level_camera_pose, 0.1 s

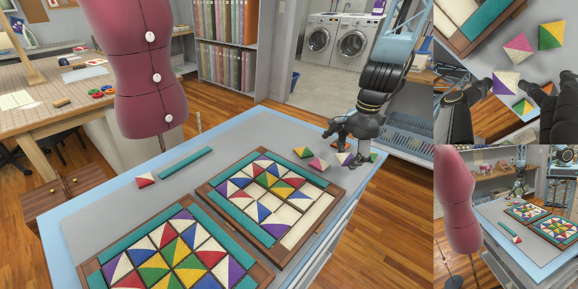R 415 483 578, 0 100 5, -1 -5 100, 52, tips 0 -39 176, 30 112 167, 0 36 179, -30 111 167. Base. Camera 563, -3 58 81, 100 5 0
R604621395500600505499495600052t500500500i500500500m500500500r500500500 B500500500

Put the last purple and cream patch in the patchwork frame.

R596620389499600507484492598037t500503499i500501499m500495499
